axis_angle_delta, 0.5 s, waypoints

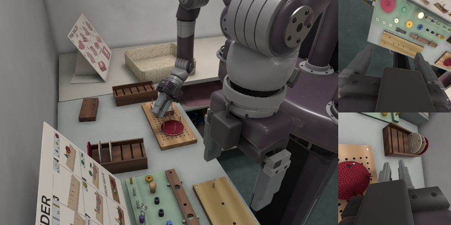R 256 -361 126, 74 33 -58, 65 -14 75, 20. L 429 198 419, 0 0 -100, 0 -100 0, 94. Base. Camera 651 378 718, -42 -70 -58, -86 51 1

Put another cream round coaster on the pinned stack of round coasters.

right position: 14.5 0.6 0.4; rotation: 0.30 0.95 -0.11 35.2
left position: 0.0 0.0 0.0; rotation: -0.99 0.14 -0.04 0.1
base: 0.0 0.0 0.0
